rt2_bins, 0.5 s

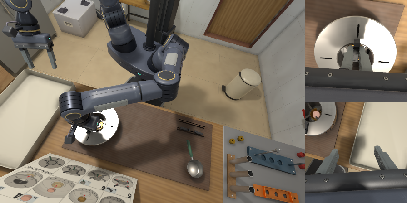R 540 -178 253, 33 26 -91, 61 -79 0, 75. L 615 100 110, 0 0 -100, 32 -95 0, 11. Base. Camera 687 372 759, -47 -16 -87, -53 84 13

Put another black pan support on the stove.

0 128 128 128 128 128 128 82 130 128 127 128 128 128 255 128 128 128
